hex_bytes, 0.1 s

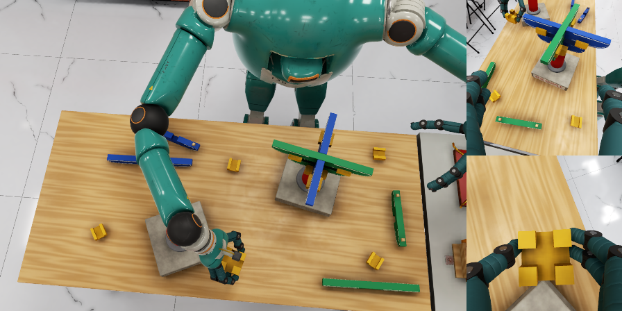R -3 1078 136, 46 87 -18, -36 0 -93, 51, tips 0 -33 145, 12 35 146, -12 35 146. L 426 879 345, -77 64 -10, -10 4 99, 126, tips 0 75 145, 12 -74 147, -12 -74 147. Base. Camera 1168, -1 93 37, 100 1 0

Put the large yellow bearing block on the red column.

7D180672479A7F28C1B6F800800800800800800800800800800800800800800800000800800800800800800800800800800800800
